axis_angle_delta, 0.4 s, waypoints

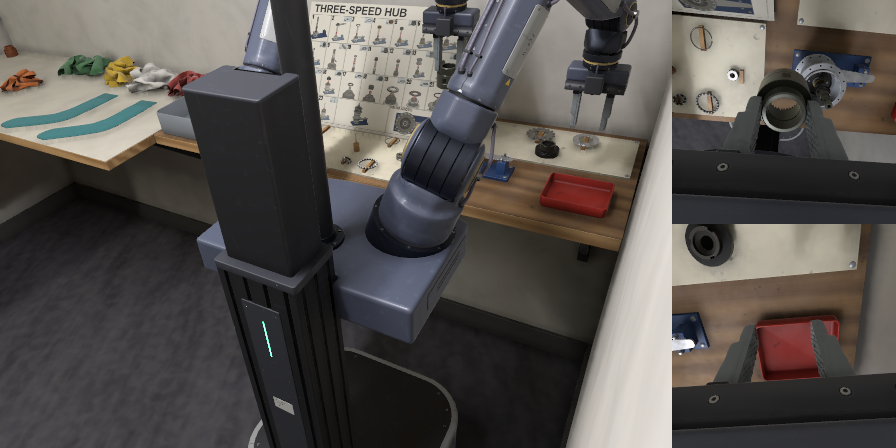R 473 -370 977, 0 0 -100, 0 -100 0, 46. L 444 -67 1078, 0 1 -100, 0 -100 -1, 38. Base. Camera -661 -476 1501, 67 46 -58, 51 -86 -9

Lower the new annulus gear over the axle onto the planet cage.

right position: 0.0 0.0 0.0
left position: 0.1 -5.8 0.1; rotation: -0.72 -0.69 -0.08 0.2; gripper: 0.0
base: 0.0 0.0 0.0
